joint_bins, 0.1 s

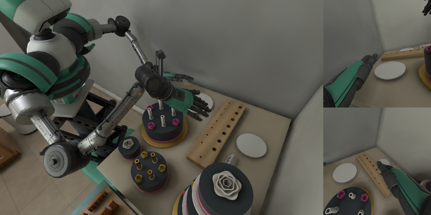R joints 58 42 -29 100 59 -89 47, 571 -183 247, -13 40 -91, 98 -7 -18, 28, tips 56 104 74, 26 140 101, 4 154 102, -18 144 98, -39 121 88. L joints 81 59 -112 107 -33 -32 141, 559 146 53, 41 -44 -80, -89 0 -46, 29, tips 55 -104 74, 26 -143 97, 5 -153 102, -18 -145 97, -40 -123 85. Torso joints 223. Base. Camera 576 -607 678, -12 69 -71, 99 6 -11

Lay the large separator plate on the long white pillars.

126 124 128 125 125 130 140 74 128 128 128 128 128 128 128 128 128 128 128 128 128 128 128 132 126 128 126 146 131 128 77 128 128 128 128 128 128 128 128 128 128 128 128 128 128 128 128 128 128 128
